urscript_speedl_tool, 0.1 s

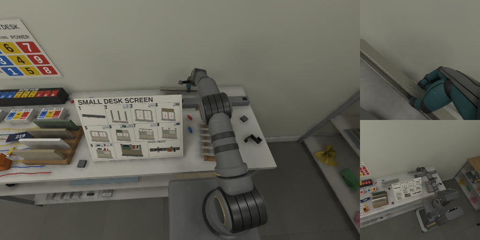R 48 639 700, -17 99 1, 3 0 100, 14, tips 13 26 104, 17 54 105, 3 53 105. Base. Camera 694, 0 81 59, 100 0 0

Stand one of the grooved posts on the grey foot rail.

speedl(in_tool([0.004, -0.023, -0.076, -0.42, -0.27, -0.35]), a=5)
rq_move(254)
set_thumb([0.000, 0.000, 0.000])
set_index([0.000, 0.000, 0.000])
set_middle([0.000, 0.000, 0.000])
set_base([0.000, 0.000, 0.00])
